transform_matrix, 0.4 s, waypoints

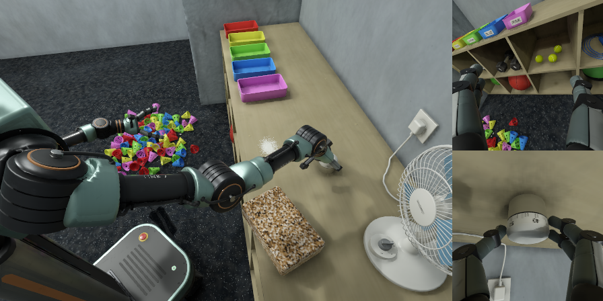R 745 -469 49, 56 -19 -81, 33 94 0, 61, tips 0 -40 145, 12 38 146, -12 38 146. L 511 253 20, 87 -41 -29, -50 -76 -41, 126, tips 0 75 145, 12 -74 147, -12 -74 147. Camera 111 -573 759, 47 46 -75, 64 -76 -7
right matrix: -0.763 0.328 0.556 0.745 0.265 0.945 -0.193 -0.469 -0.589 0.000 -0.808 0.049; gripper: 0.061; thumb: 0.000 -0.040 0.145; index: 0.012 0.038 0.146; middle: -0.012 0.038 0.146
left matrix: 0.058 -0.497 0.866 0.511 -0.500 -0.765 -0.406 0.253 0.864 -0.409 -0.293 0.020; gripper: 0.126; thumb: 0.000 0.075 0.145; index: 0.012 -0.074 0.147; middle: -0.012 -0.074 0.147

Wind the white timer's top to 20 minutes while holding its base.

right matrix: -0.765 0.325 0.556 0.744 0.263 0.946 -0.191 -0.469 -0.588 0.000 -0.809 0.050; gripper: 0.039; thumb: 0.000 -0.016 0.140; index: 0.012 0.019 0.143; middle: -0.012 0.018 0.143
left matrix: 0.057 -0.497 0.866 0.511 -0.500 -0.765 -0.406 0.253 0.864 -0.410 -0.292 0.019
